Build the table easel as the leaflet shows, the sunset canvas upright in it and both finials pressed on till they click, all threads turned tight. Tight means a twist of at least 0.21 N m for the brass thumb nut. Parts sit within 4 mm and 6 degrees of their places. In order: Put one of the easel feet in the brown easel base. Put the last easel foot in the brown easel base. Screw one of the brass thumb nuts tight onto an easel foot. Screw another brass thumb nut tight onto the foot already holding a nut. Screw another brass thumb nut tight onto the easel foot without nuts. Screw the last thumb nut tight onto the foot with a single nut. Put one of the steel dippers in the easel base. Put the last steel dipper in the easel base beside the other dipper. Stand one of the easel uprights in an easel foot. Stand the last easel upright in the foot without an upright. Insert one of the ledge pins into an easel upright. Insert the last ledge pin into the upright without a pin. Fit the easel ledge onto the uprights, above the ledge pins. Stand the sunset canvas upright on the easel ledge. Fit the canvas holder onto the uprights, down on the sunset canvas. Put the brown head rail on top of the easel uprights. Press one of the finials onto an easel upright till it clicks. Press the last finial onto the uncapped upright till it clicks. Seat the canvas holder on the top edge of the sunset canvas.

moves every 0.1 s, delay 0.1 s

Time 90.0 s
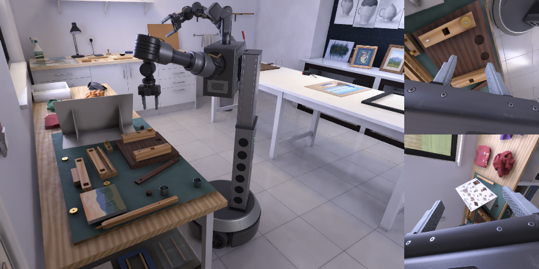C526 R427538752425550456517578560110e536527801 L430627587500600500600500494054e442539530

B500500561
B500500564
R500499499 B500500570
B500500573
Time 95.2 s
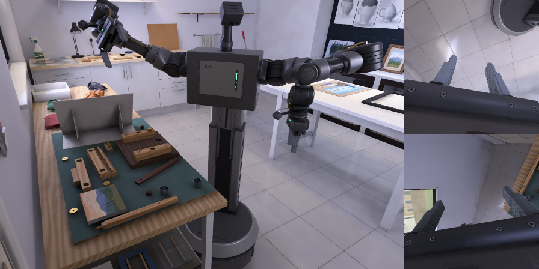C526 R422538486540550424441578520110e378527597 L588627482500600500510500600054e644539493

R500499504 B500500458
L499499500 B500500452
B500500448
L499500499 B500500444
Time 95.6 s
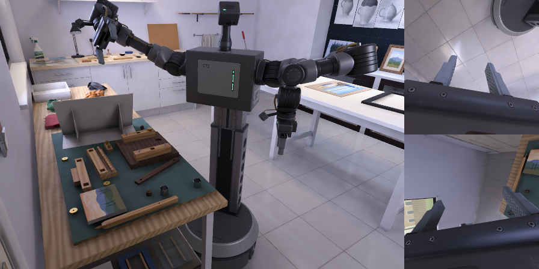C526 R407538503529550419444578528110e380527622 L571627476500600500523500597054e626539476

B500500439
R500499502 B500500435
L500500501500501500500 B500500430
B500500428
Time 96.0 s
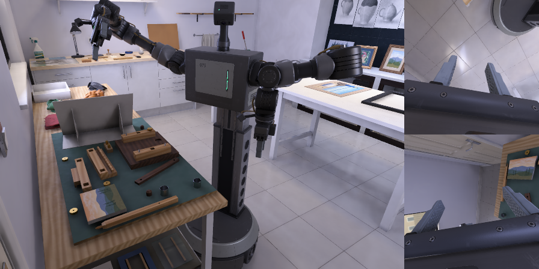C526 R392538527514550415450578538110e387527649 L548627470500600500540500591054e601539460

B500500425
B500500421
L500499500 B500500419
B500500416
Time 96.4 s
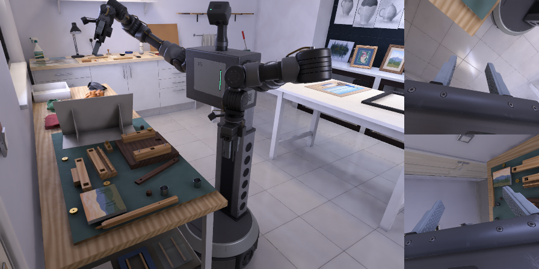C526 R381538555498550414458578546110e397527672 L523627469500600500558500582054e577539450

B500500414
R500500501 B500500413
B500500411
B500500410
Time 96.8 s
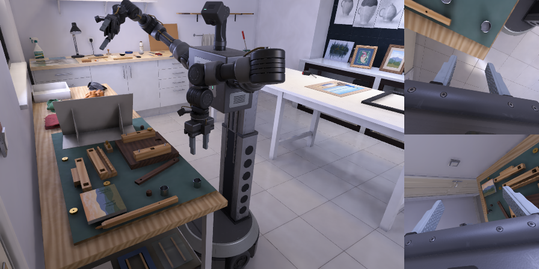C526 R375538593477550417471578555110e419527703 L492627475500600500576500565054e540539443

B500500410
R501499501 B500500410
B500500410
B500500411
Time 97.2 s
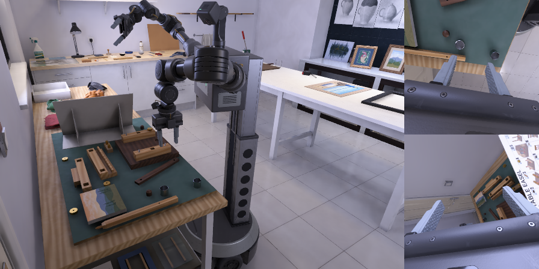C526 R380538638454550427488578561110e459527733 L457627491500600500592500540054e489539448

B500500411
B500500412
B500500413
B500500415
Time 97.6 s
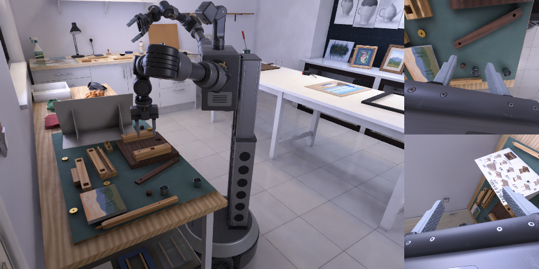C526 R393538671439550439502578563110e486527744 L436627510500600500598500519054e462539459

B500500418
B500500419
R500500499 B500500424
B500500427
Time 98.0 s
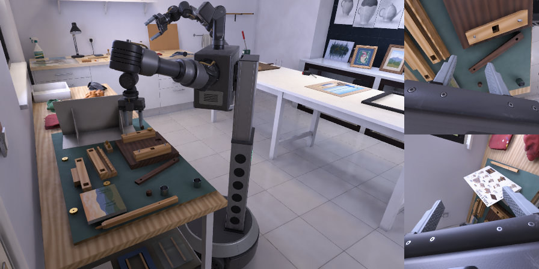C526 R414538702426550456517578560110e522527750 L417627536500600500600500495054e430539479

B500500429
B500500434
B500500437
B500500443
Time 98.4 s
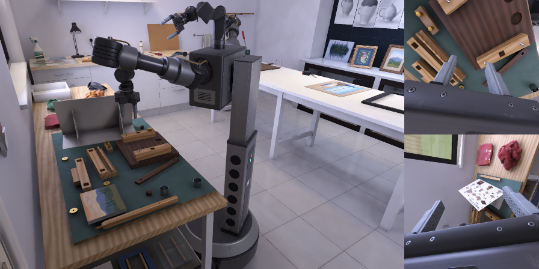C526 R440538725418550474530578555110e560527748 L406627563500600500596500472054e404539508

B500500447
L500500499 B500500451
R499500499 B500500456
B500500461
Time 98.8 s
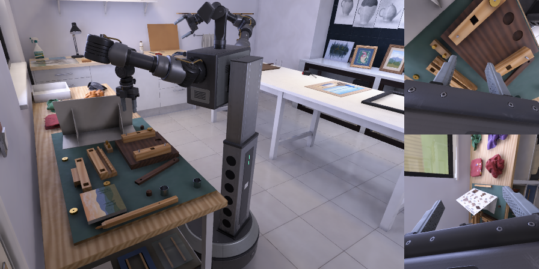C526 R461538737415550487538578550110e581527742 L402627582500600500591500458054e392539527

L500500499 B500500467
B500500472
B500500477
R499499499 L500500499 B500500482
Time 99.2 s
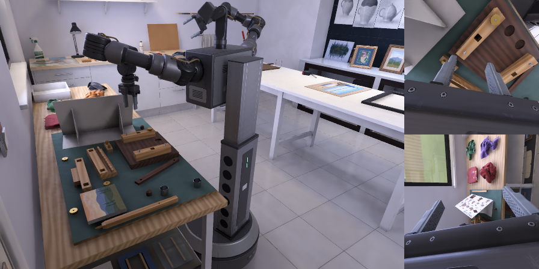C526 R472538743414550494542578546110e591527738 L401627593500600500587500450054e387539537

L500500499500499500500 B500500488
R499500499
R499500499
hold
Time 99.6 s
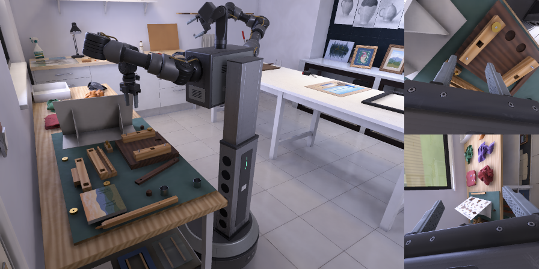C526 R478538745414550497544578545110e596527735 L401627597500600500585500448054e385539542

hold
hold
hold
L494502495500495498500
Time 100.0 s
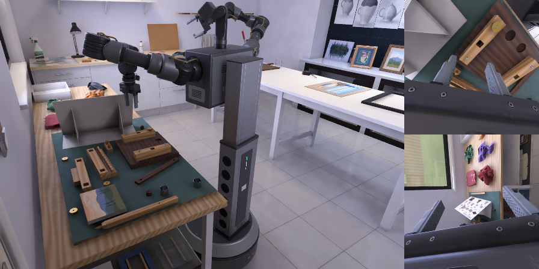C526 R477538744414550497544578545110e596527736 L401627597500600500585500448054e385539542

L487506489500489497500
L474511480501480494500
L464515473501473492500
L456517466501468491500
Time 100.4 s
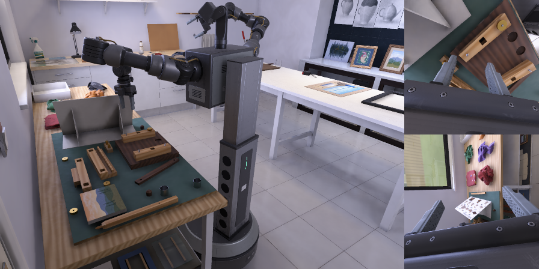C526 R477538744414550497544578545110e596527736 L393630591507600501595494468054e386546531

L452518464500466492500
L450518463499466494500e509519472
L449519463498467496500
L448520464498467498500
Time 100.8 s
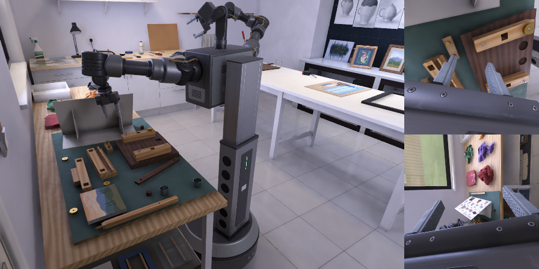C526 R477538744414550497544578545110e596527736 L374637577515599506598484511054e390555520

L448521464497468499500
L448523464497470500500
L448524464496471501500
L447526465495472503500
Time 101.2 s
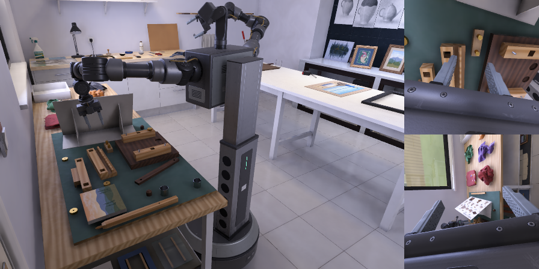C526 R477538744414550497544578545110e596527735 L358644565515599509588483545054e390558519

L447528467495473504500
L448529468495475506500
L448531469494476506500e486521527
L452533472494479506500e486529532
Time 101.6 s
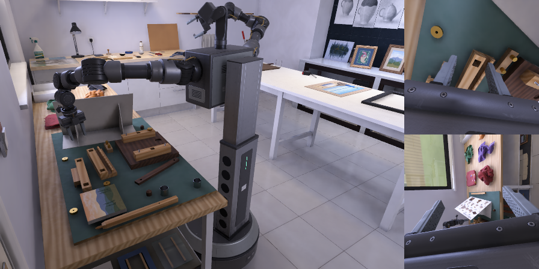C526 R477538744414550497544578545110e596527736 L336656550507600506564491576054e385564527

L458537476494481506500
L469538483496487505500
L480536491497492504500
L491529497
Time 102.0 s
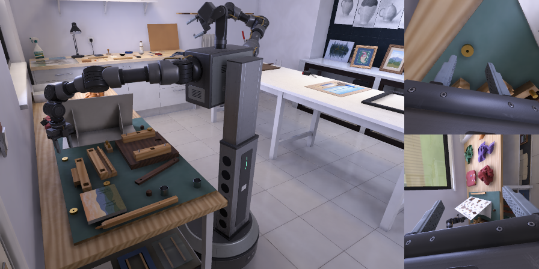C526 R477538744414550497544578545110e596527736 L324669543502600501549498587054e381574537

L497521500
L499511501
hold
hold
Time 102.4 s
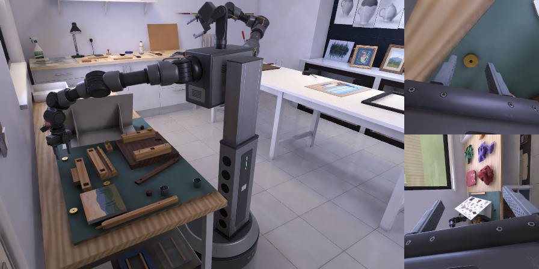C526 R477538744414550497544578545110e596527736 L323676542500600500548500588054e381581542

hold
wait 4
L500499501
hold
hold
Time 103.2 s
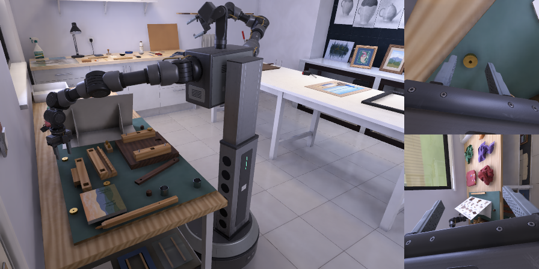C526 R477538744414550497544578545110e596527736 L323676543500600500548500588054e381580542

L500500500
hold
L500501499
L501503498
L501507498
L501510497
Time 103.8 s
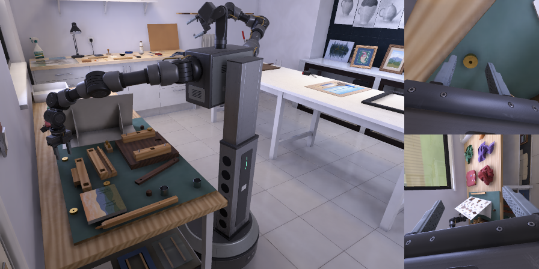C526 R477538744414550497544578545110e596527736 L323676542500600500548500588054e381581542

L501512498
L501510499
L500507500
hold
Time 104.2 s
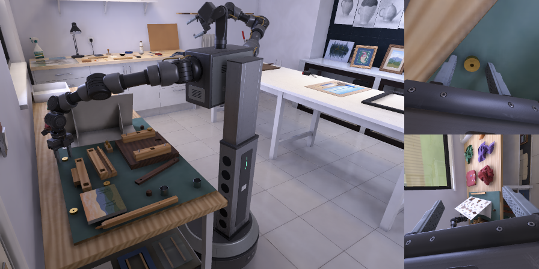C526 R477538744414550497544578545110e596527736 L323681542500600500548500588054e381584543

hold
hold
L500500500500500500460
L500500500500500500460
L500500500500500500460
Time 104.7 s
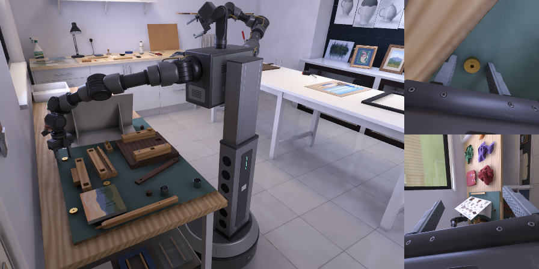C526 R477538744414550497544578545110e596527736 L323681542500600500548500588050e381584544

L500500500500500500464
hold
hold
L500497500
L501492500
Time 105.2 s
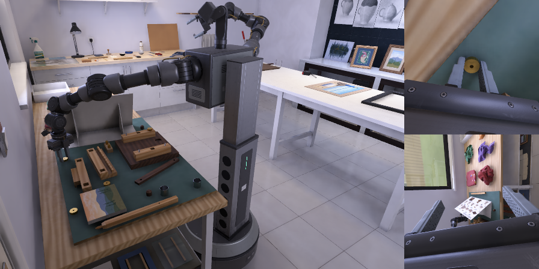C526 R477538744414550497544578545110e596527736 L323681542500600500548500588026e381585544

L500484500
L501476500
L501473500
L501477499
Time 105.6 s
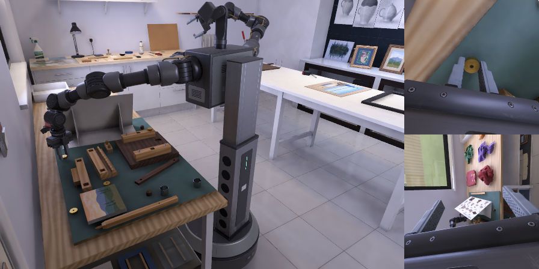C526 R477538744414550497544578545110e596527736 L323676542500600500548500588026e381580541

L500486500
L500494500
hold
hold
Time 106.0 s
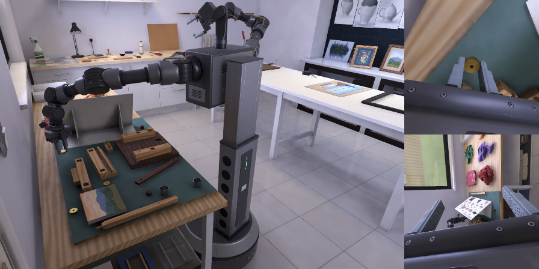C526 R477538744414550497544578545110e596527736 L323670542500600500548500588026e381576539

hold
L507494504500498501500
L516489509500497502500
L530478517500494503500
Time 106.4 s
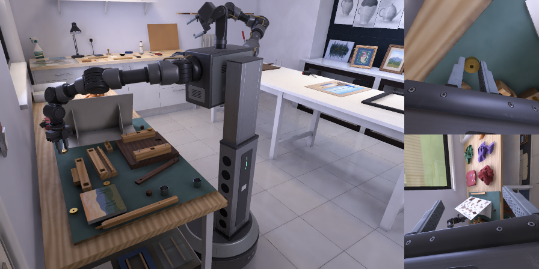C526 R477538744414550497544578545110e596527736 L324669542500600500547501588026e381576538

L541470523500492504500
L548462529500491505500
L551460531500490505500
L551459534500489505500
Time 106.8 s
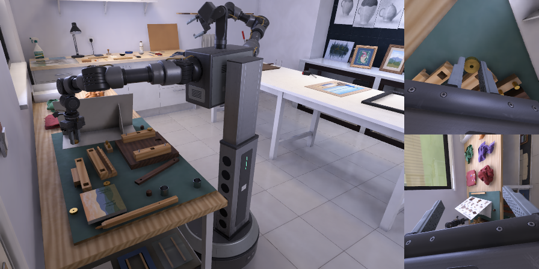C526 R477538744414550497544578545110e596527736 L339658551493600499538504593026e388569519

L548460534500488504500
Re499500500 L542464533501489503500e501485500
L536469529501489502500e498475507
L532470528501490501500e495470514
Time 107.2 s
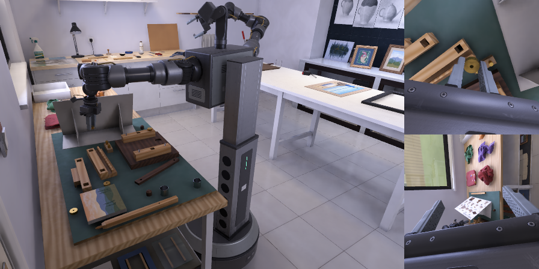C526 R477538744414550497544578545110e596527736 L356643564486599498524505597026e392565513

L534466531501488501500e494461520
L538460536501485501500e493454529
L540456542501482502500e493448538
L539455545501480501500e495446546
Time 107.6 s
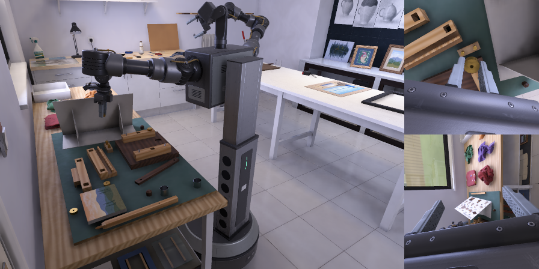C526 R477538744414550497544578545110e596527736 L371628578483599497504503600026e390547523

L535456548501478500500e500439553
L532456550502476500500e506438557
L529457554503473500500e510444560
L526460556503470499500e512455559
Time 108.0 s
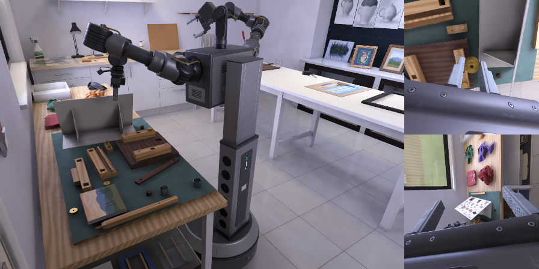C526 R477538744414550497544578545110e596527736 L383611597482598495474500596026e391525543

L524465560504467498500e517458561
L521469562504464497500e520462561
L519476564505461497500e517474559
L518482565506459497500e513487556
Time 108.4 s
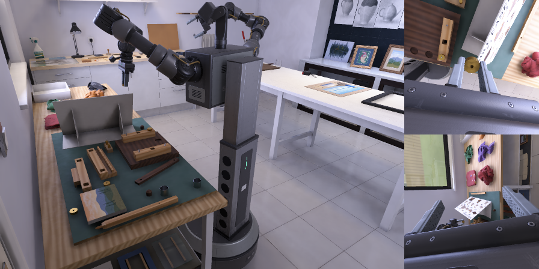C526 R477538744414550497544578545110e596527736 L390600617487599493438497579026e396514560

L519490564506459497500
L520496562506459496500
L522502559506460495500
L522506554506462495500
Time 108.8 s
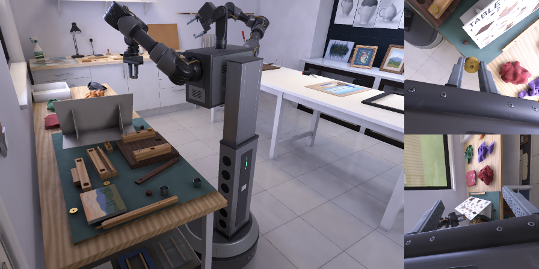C526 R477538744414550497544578545110e596527736 L399597643495600495405497530026e400512586

L519507542505470496500
L514506529504480498500e502507520
L507503514503490499500
L503501505
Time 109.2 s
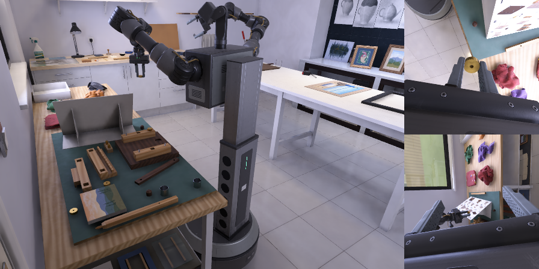C526 R477538745414550497544578545110e596527736 L404599656499600500400499500026e401516595

hold
hold
hold
B500500503
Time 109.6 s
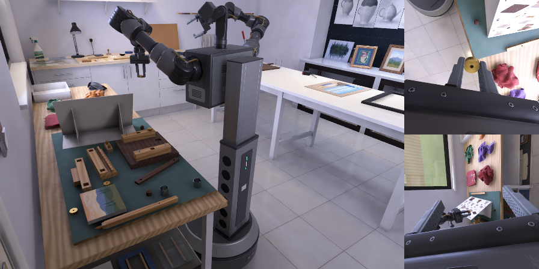C526 R477538744414550497544578545110e596527736 L404599656500600500400500499026e401516595

B500500513
B500500528
R498500498 L498500498500499500500 B500500543
R496500497 L497500497 B500500556
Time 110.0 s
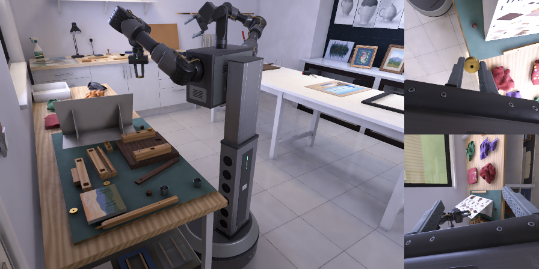C526 R468538741414550491540578548110e586527740 L401599648499600500400499492026e401516586

B500500566
R498499498 B500500573
R500499499 L501499498 B500500576
B500500575
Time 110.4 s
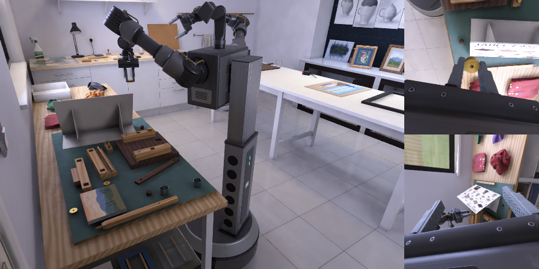C526 R443538727417550476532578554110e564527747 L394599624500600500403500474026e404516567

L501499499 B500500572
B500500567
B500500557
L500500501 B500500546
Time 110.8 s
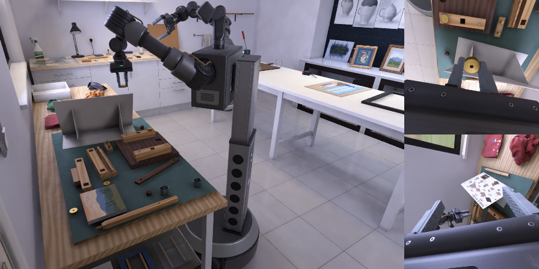C526 R417538704424550458519578560110e526527750 L392599592500600500411500454026e416516536

B500500530
R502500502 L501499502 B500500515
R503500504 L502499503
L501499503
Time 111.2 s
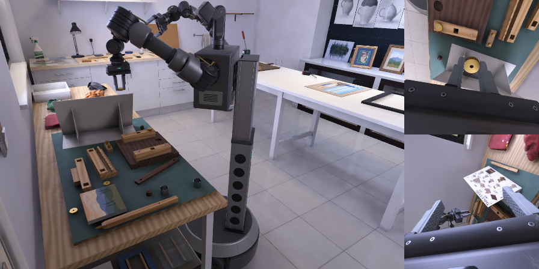C526 R411538698427550454516578561110e518527750 L392599585500600500414500449026e420516530

hold
hold
hold
hold
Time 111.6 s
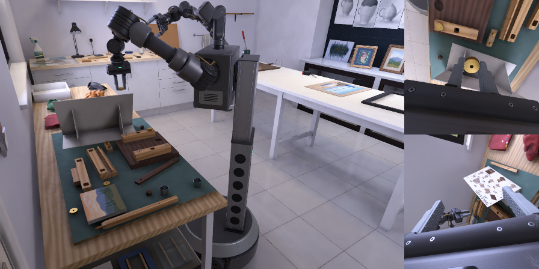C526 R411538698427550454516578561110e518527750 L392599585500600500414500449026e420516531

hold
hold
L501508500
L500519499
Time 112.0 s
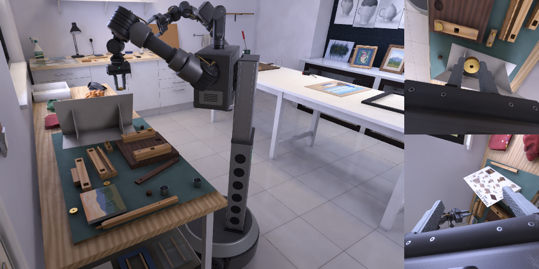C526 R412538699427550454516578561110e518527750 L392599586500600500414500449026e420516531

L500535499
L500547499
L501558499e482533502
L501562499e482536503
